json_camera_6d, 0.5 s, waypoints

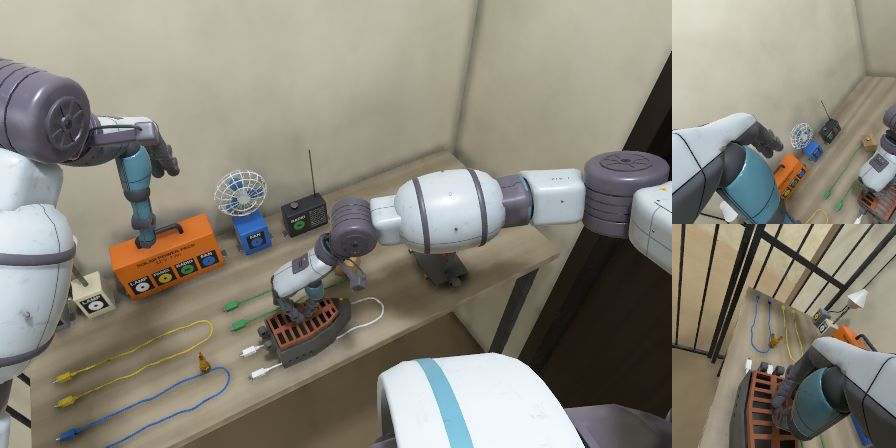R -72 182 954, 5 68 73, -100 8 -1, 0, tips 21 46 153, 33 64 154, 8 67 154. L -257 -37 648, 6 68 73, 8 72 -69, 119, tips 21 14 152, 30 -130 154, 6 -130 154. Camera 927, -6 -68 -73
{"right": {"position": [-0.072, 0.182, 0.954], "rotation": [0.069, 0.725, -0.685, -0.996, 0.084, -0.010], "gripper": 0.000, "thumb": [0.021, 0.046, 0.153], "index": [0.033, 0.064, 0.154], "middle": [0.008, 0.067, 0.154]}, "left": {"position": [-0.257, -0.037, 0.648], "rotation": [0.995, -0.094, 0.010, 0.075, 0.722, -0.687], "gripper": 0.119, "thumb": [0.021, 0.014, 0.152], "index": [0.030, -0.130, 0.154], "middle": [0.006, -0.130, 0.154]}}

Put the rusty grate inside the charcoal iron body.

{"right": {"position": [-0.069, 0.212, 0.984], "rotation": [0.067, 0.726, -0.685, -0.997, 0.082, -0.010], "gripper": 0.000, "thumb": [0.022, 0.055, 0.151], "index": [0.032, 0.059, 0.152], "middle": [0.008, 0.063, 0.152]}, "left": {"position": [-0.256, -0.037, 0.648], "rotation": [0.996, -0.094, 0.010, 0.075, 0.723, -0.687], "gripper": 0.119, "thumb": [0.021, 0.014, 0.152], "index": [0.030, -0.130, 0.154], "middle": [0.006, -0.130, 0.154]}}
